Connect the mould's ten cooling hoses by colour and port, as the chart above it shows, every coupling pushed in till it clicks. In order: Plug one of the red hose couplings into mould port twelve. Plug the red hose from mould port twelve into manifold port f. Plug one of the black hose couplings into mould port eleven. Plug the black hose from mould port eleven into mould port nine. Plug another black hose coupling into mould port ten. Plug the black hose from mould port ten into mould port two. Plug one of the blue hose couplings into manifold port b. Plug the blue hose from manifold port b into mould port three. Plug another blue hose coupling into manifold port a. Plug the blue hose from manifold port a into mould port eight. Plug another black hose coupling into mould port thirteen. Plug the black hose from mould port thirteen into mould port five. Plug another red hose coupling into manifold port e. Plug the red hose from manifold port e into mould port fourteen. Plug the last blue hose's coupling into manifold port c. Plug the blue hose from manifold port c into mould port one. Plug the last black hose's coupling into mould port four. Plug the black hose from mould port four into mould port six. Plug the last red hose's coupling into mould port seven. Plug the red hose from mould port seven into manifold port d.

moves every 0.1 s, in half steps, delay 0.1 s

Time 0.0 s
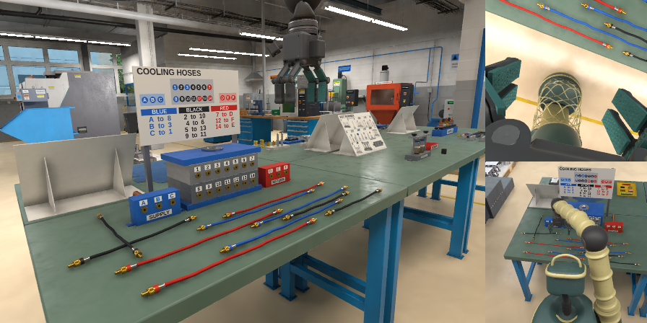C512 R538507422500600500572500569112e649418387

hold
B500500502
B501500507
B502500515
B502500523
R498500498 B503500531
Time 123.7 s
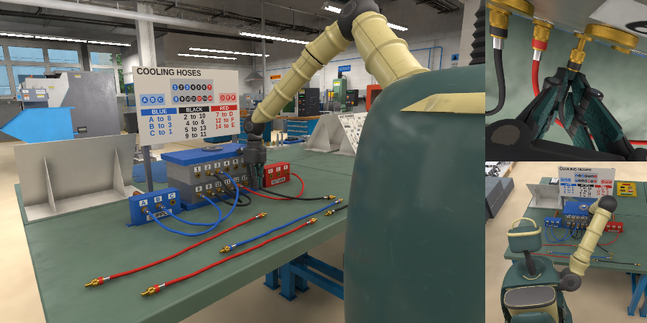C512 R512585529500600500576500565009e588450479

hold
hold
R494500503
R493500507
R489500511
R488500514500500500500
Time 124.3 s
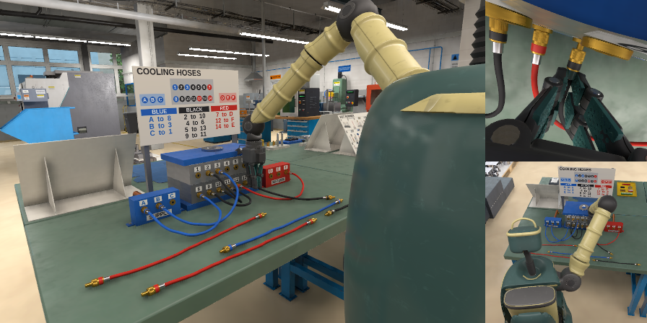C512 R511585530500600500576500565009e588450479

R484500516
R482500520
R486500516
R488500514
R495500507
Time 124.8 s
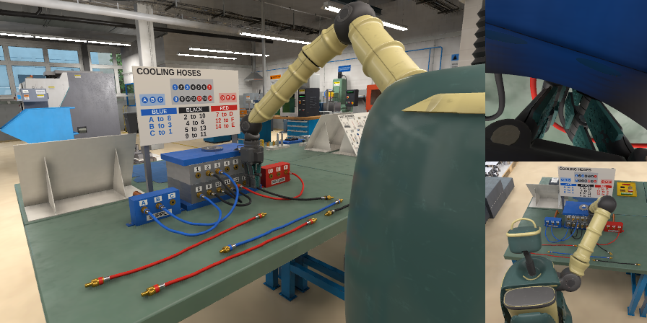C512 R510585532501600498576500565010e586452481

R500500500
R500500498
hold
hold
R498498498500500500515
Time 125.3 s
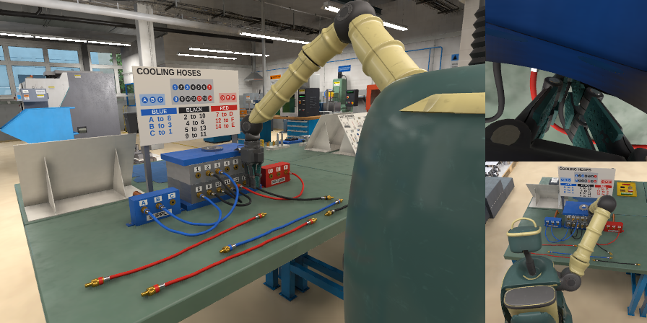C512 R510586532500600500576500565009e586451480

R498498498500500500512
hold
R502500500
R506488497
R511468491e525482489
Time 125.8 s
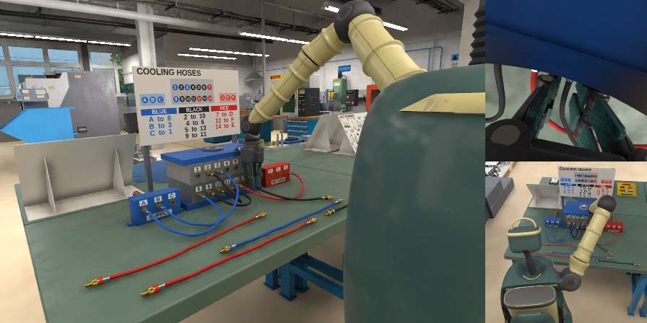C512 R510585531500600500576500565022e587450480

R522458485502510500540e530472478
R536464483502530500540e522464467
R544480484500546500539
R551494486500554500500
R553502487500554500500
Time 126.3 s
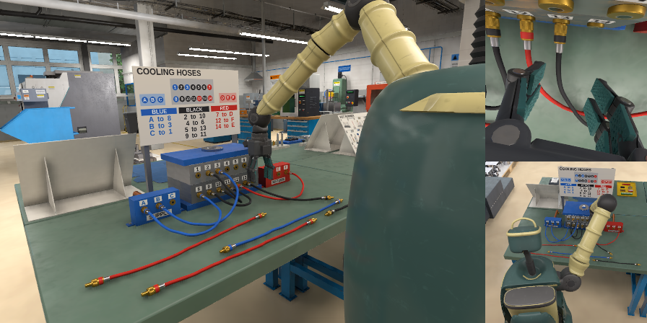C512 R520578528500600501592500539064e592442471

R553502487500554500500
R553502487500554500500
R553502487500554498500
R553504485502554498500e490476467
R553504485502554498500e490478469
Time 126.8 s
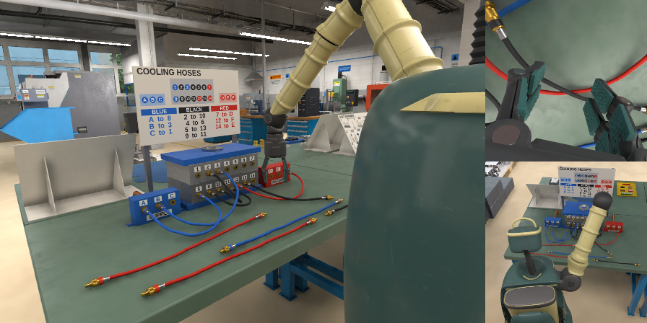C512 R533579525500600501600500495064e591436464

R553502487500554500500e486480467
R553502487500554500500e484482470
R553504487500554498500e484484472
R553504487500554498500
R555504487500554498500
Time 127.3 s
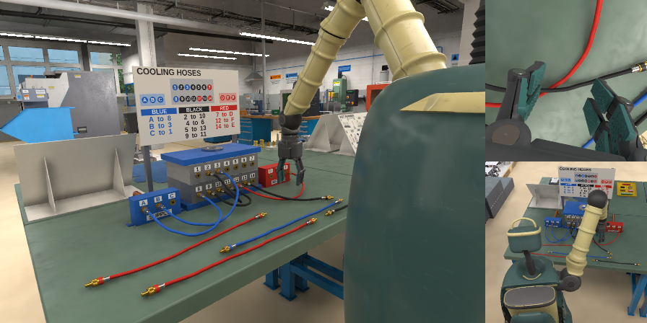C512 R547580522501600502584500446064e588431456

R553502487502552498500
R553502485502552498500
R551502486500554498500
R553504487500554498500e486494486
R553508487500554498500
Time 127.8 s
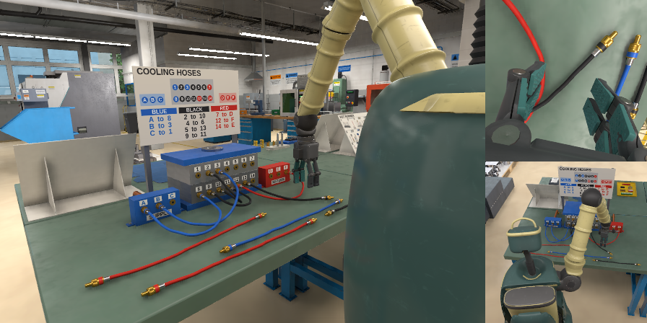C512 R563581518503600501543500410064e582427449

R547514488500550498500
R533522492500546498500
R518524496500534498500
R508514497500516500500
hold
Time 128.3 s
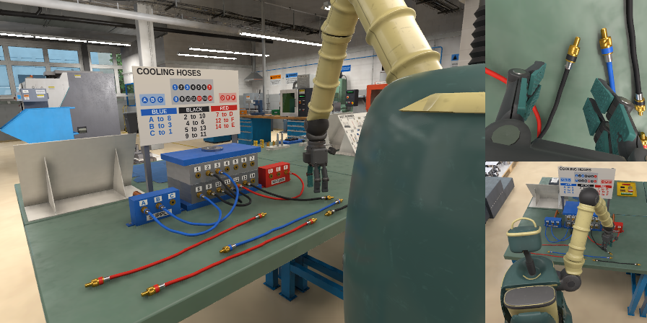C512 R571586517504600500510500401064e578429449

hold
hold
hold
R500516504500500500462
R501534506
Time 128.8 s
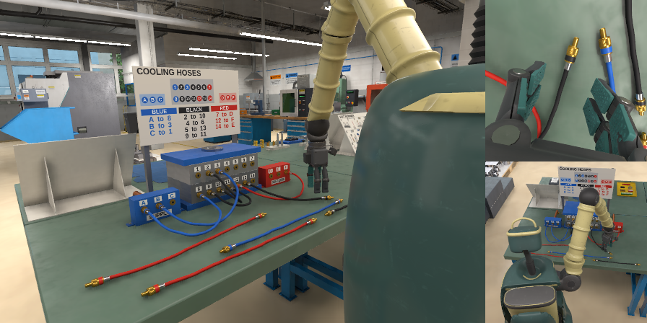C512 R571586516503600500510500401064e578429449

R501544506
R499540504
R500530498
R500520498502498500500
hold
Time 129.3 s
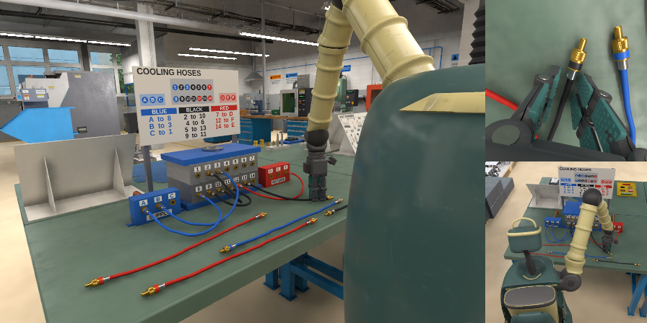C512 R571596517503600500510500401026e576434458

R500506500500500500490
R500506500500500500490
R500506500500500498490
R500504498500500498492
R500504498500500498493
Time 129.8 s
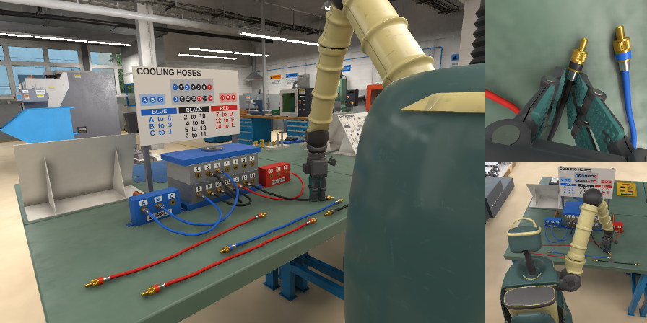C512 R571596518503600500510500401012e576434458

R502504500500500500495
R502504500500500500495
R500504500500500498495
hold
hold
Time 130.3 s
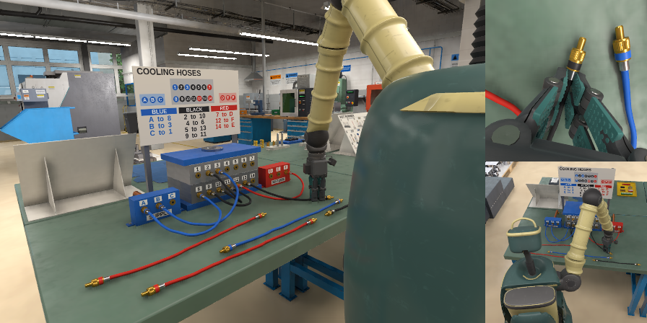C512 R571596518503600500510500401009e576435458

R496482499500492500500
R492460499500484500500e517478472
R490442499500470500500e528470464
R488436499500456500500e538468463
R482440500500448500500e540470465
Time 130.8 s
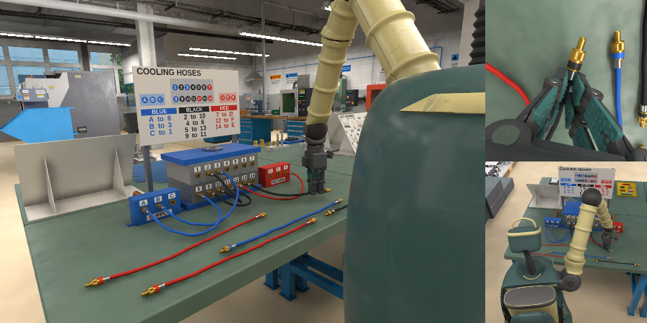C512 R569587517503600501527500404009e579431453

R474446499500448500500e539476471
R460456499500448500500e530484480
R447466498500448500500e523492491
R439478499500448500500e516498500
R439484497500448500500e515500506
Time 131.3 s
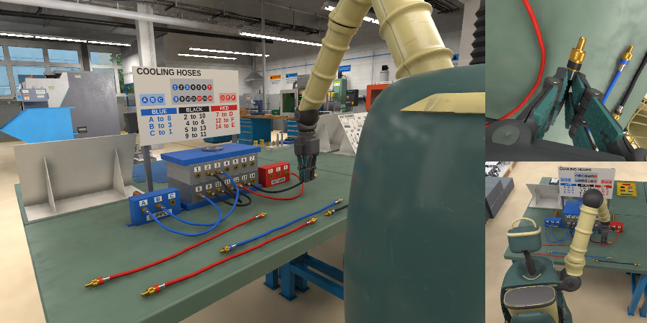C512 R559576517503600502569500428009e588425446

R439484497500448500500e515502510
R439482495500448500500e518504512
R439484495500448502500
R437484498500448502500
R437484498500448502500
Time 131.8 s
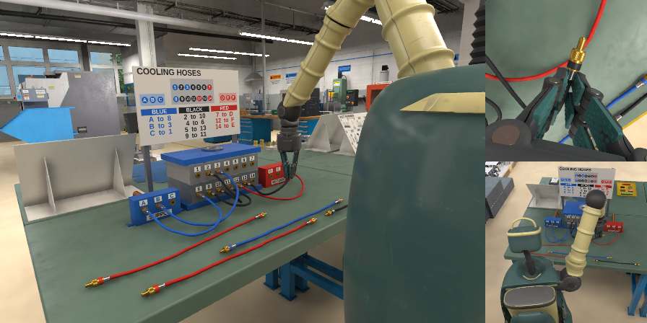C512 R541571517501600504596500473009e592426450

R439484497500450500500
R439484497500448500500
R439484497500448502500
R439486497500448502500e516518532
R439486495500448500500e512520535
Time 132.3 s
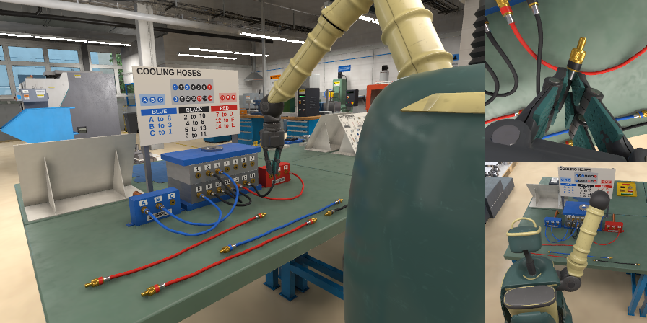C512 R527567516500600504599500517009e593429454

R437484498500448500500
R437486500500450502500
R440494507500452502500
R447506515500458500500
R460514519500476500500
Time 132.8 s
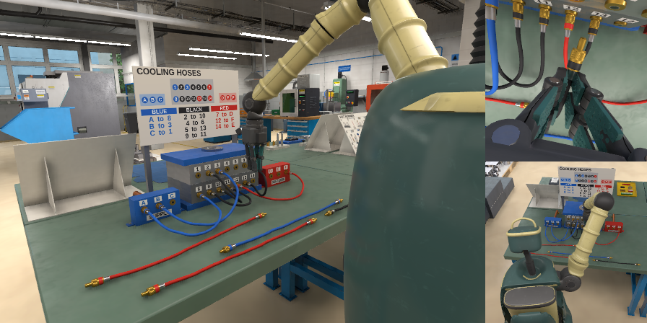C512 R510564517498600503580499559009e594435463

R474516517500492502500
R487508510
hold
hold
hold
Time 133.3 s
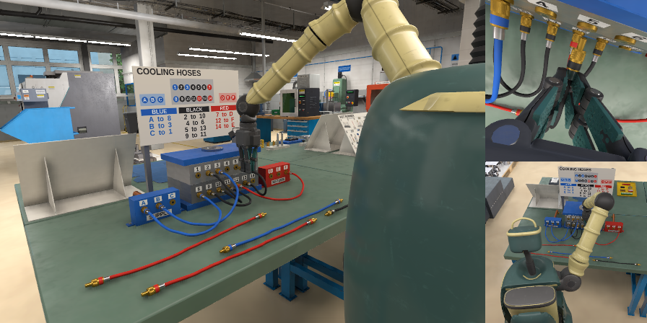C512 R506567520497600503576500565009e591439468

R496498502498500498500
R493496507496500497500
R491498509
R493500509498500498500
R491500509
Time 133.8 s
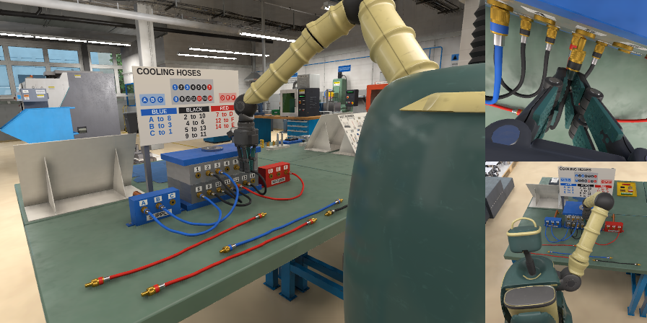C512 R504567521499600501576500565009e589440470

R489498509
R487498512
R488500514
R484500516502500502500e495510511
R482500520
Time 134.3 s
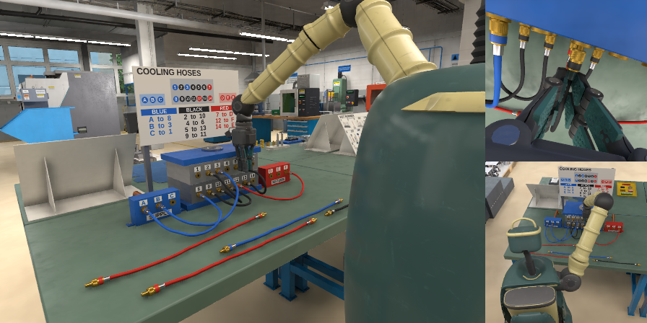C512 R503567523500600500576500565009e587442471

R484500518
hold
R495500505
R500500498
hold
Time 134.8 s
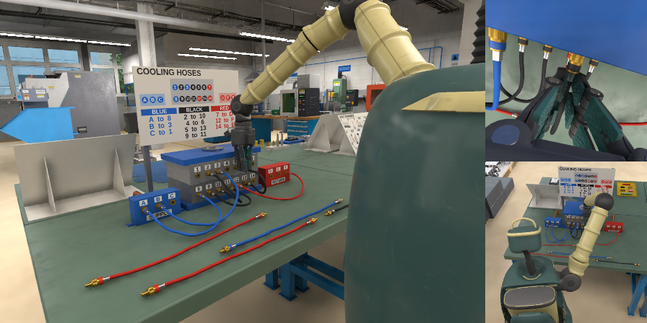C512 R502567524500600500576500565009e587443473

R500498498
hold
hold
R498498498500500500514
R498498498500500500512
R500498498
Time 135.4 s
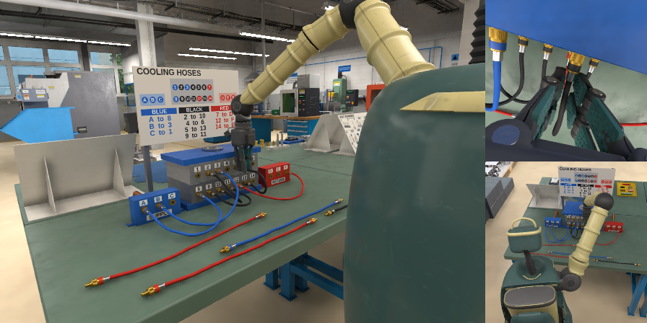C512 R501567524500600500576500565022e587443472

hold
R503488496
R504468487
R508458469500510500540
R509466446502528500540
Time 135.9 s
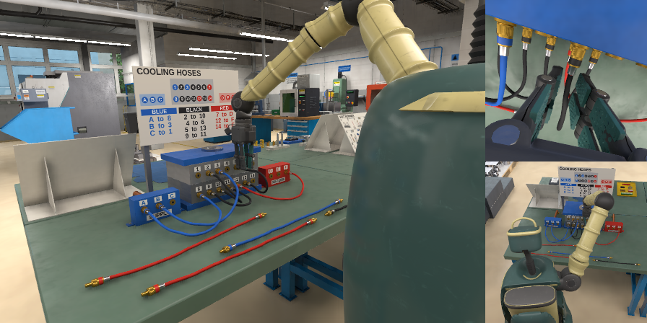C512 R502563523499600500577500564022e589441470

R508480431502542500540
R503494423500550500526e479456432
R504504421500552500500e473462431
R506506421500554500500
R504504417500554500500
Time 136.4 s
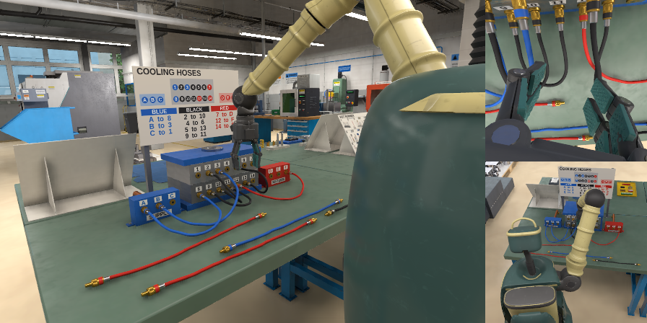C512 R504560504500600502596500527064e585429453

R502502417500552500500
R504506419500552500500
R504506421500552500500
R505508423500552500500
R505514425498550500500e465486432
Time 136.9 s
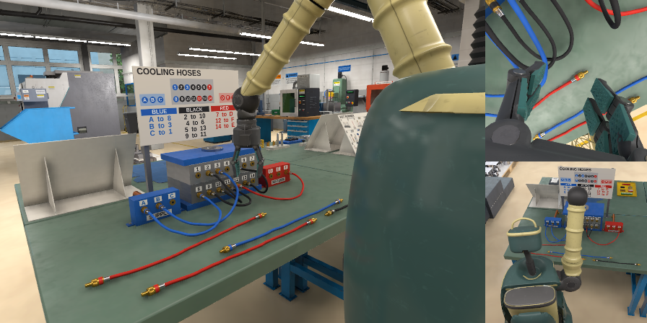C512 R506562482500600503597500478064e574421430

R503532441498550500500e456498451
R502556466500550498500e438512471
R500574486500550498500e424526491
R500578496500550500500e422532504
R502570498500546500500e431532509
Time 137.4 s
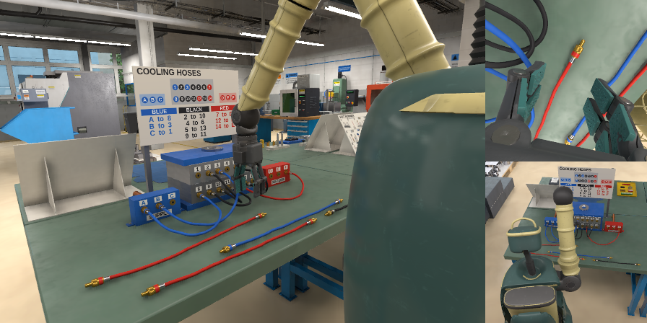C512 R506575471502600503576500435064e559422417

R502556500500538500500
R500538500500526500500
hold
hold
hold
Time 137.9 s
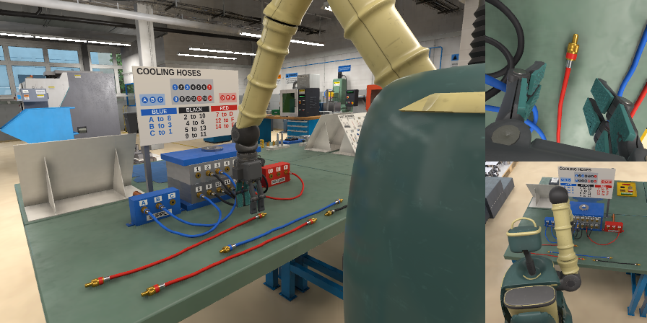C512 R506586471503600502558500419064e547428419

hold
hold
R502518502500492500462
R507534505500486500500
R505542505500488500500
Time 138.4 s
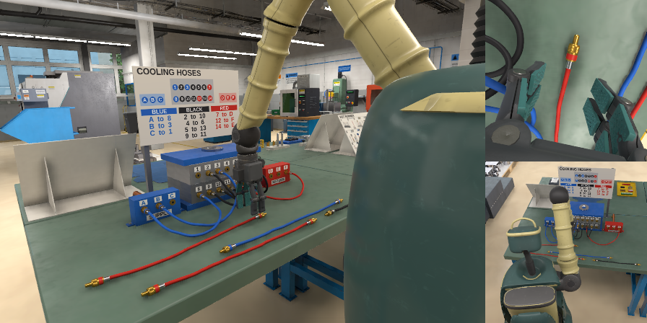C512 R507588471503600502561500421060e546428420

R502540502500492500500
R502530498
R500520498
R500510500
hold
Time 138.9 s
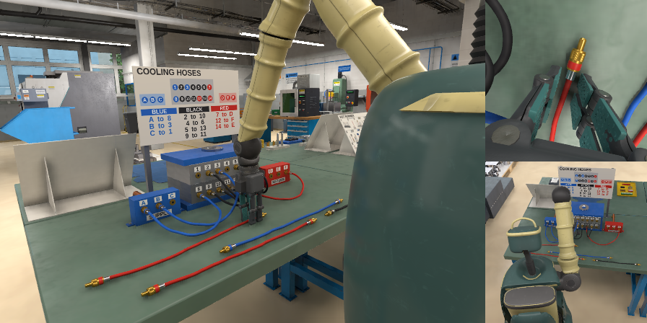C512 R507596472503600502565500424026e543433427

R500504500500500500475
hold
hold
hold
hold
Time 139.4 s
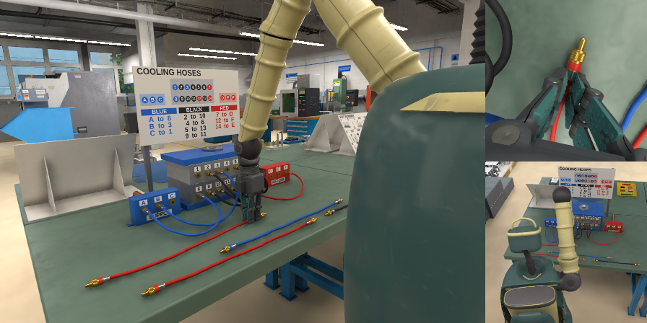C512 R507596472503600502565500424009e543433428

hold
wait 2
R500480502500496500500
R502454504500492500500
R505426505500482500500
R505410505502472500500e571456471
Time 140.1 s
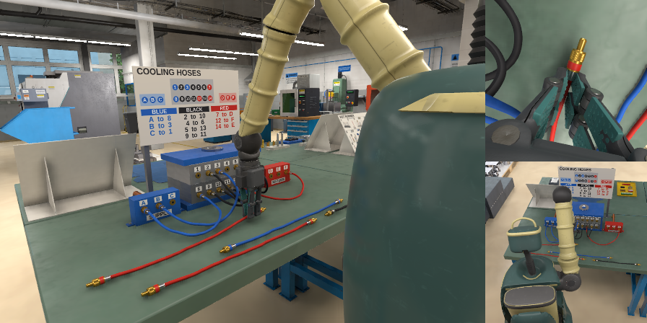C512 R508588473502600502570500429009e549428424

R503400508500464500500e581456474
R505400511500464500500e584460479
R511414521500468498500
R518434530500470498500
R531462553498468500500
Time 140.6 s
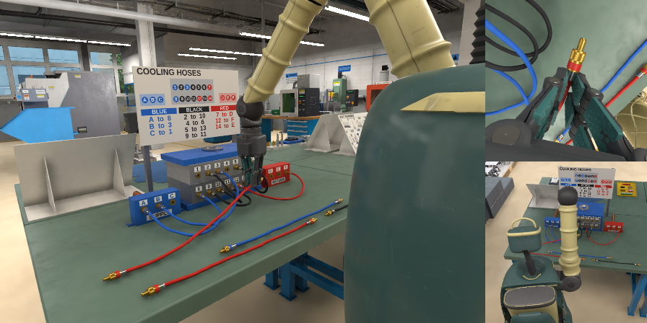C512 R510564478502600503589500454009e570419421

R543482573500468500500
R551496586500466500500
R551498588500464500500e566516576
R553500588502462498500e568520576
R555502590502462500500e565524573
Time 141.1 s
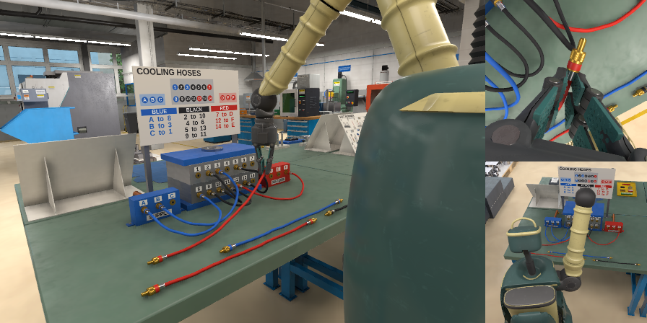C512 R522562497500600502598500482009e584420435

R553508590502462500500e563528571
R551514588502462500500
R551520586502464500500
R553524586500464500500
R551528586500462498500e557548570
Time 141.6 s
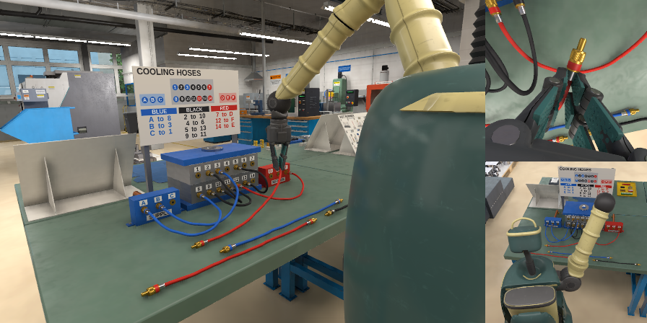C512 R537566523499600502598501520009e605431459

R551530586502462498500e557552568
R551532586502462500500
R551532584502464500500
R549532583502464500500
R540534580502464500500e545562555
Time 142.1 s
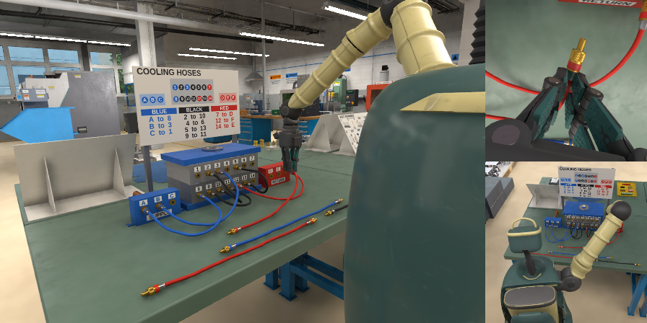C512 R550574545499600502587500549009e618443473

R521542568502472500500
R502548552502482500500
R490540533502490500500
R486526516
R490510503
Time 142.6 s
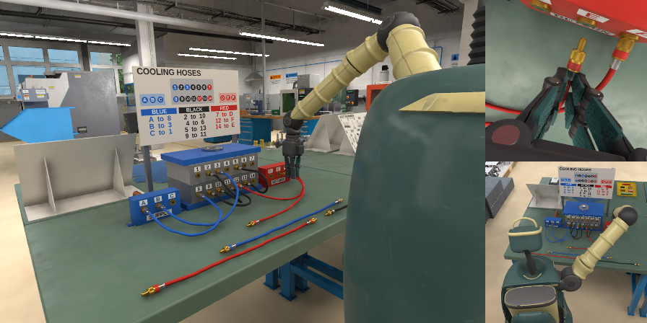C512 R553585560499600501576500565009e622457486

hold
hold
hold
R497500506
R491498509498500498500
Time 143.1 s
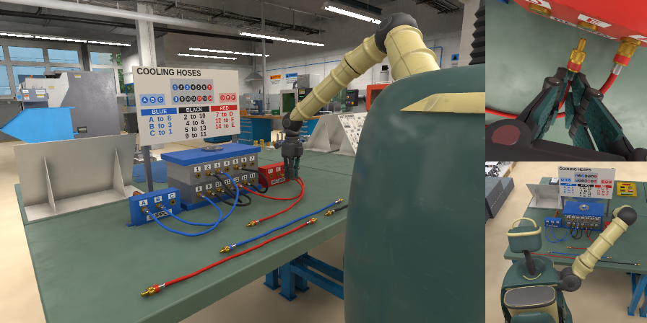C512 R552586560498600502576500565009e620458487

R489498507
R491498507
R495498507
R493498507
R493498507
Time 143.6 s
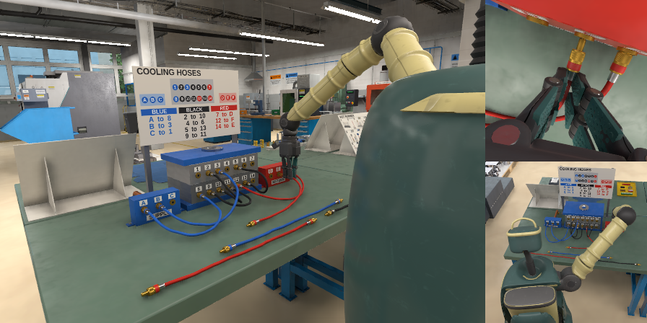C512 R551586562500600500576500565009e618460489

hold
hold
R498498502
R501498496
R505498493
R505498491
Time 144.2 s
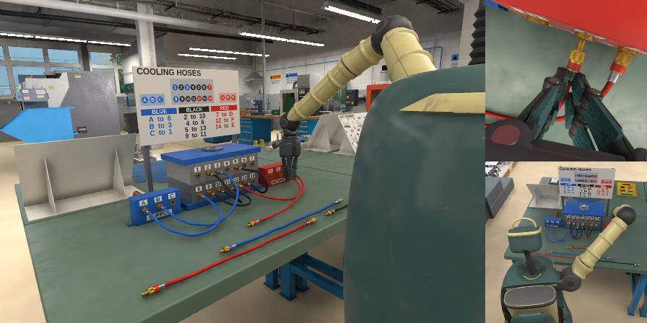C512 R551586561499600501576500565009e618460489

hold
hold
R500498498
hold
hold
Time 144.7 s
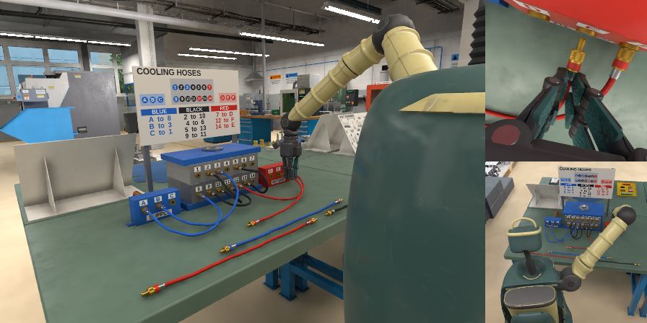C512 R551586561499600501576500565009e619459488

hold
hold
R500498498
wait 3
R496498500
R494498503
R495500505
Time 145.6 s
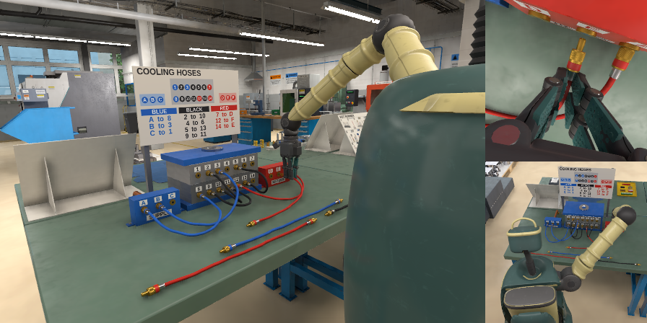C512 R551585561499600501576500565009e619459488

R495500507
R495498507e501508506
R493498507
hold
R493498507
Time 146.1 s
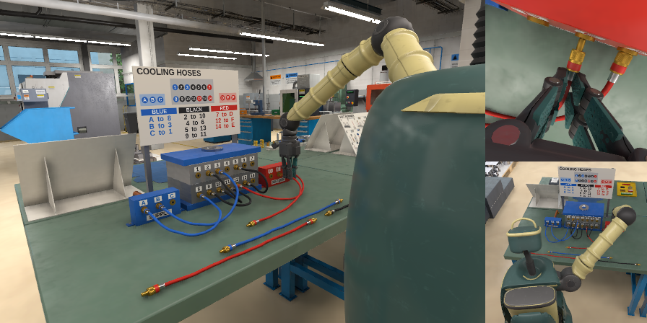C512 R550586562500600500576500565009e618460489

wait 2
R497500504
R498500500
R500498500
R498498500
hold
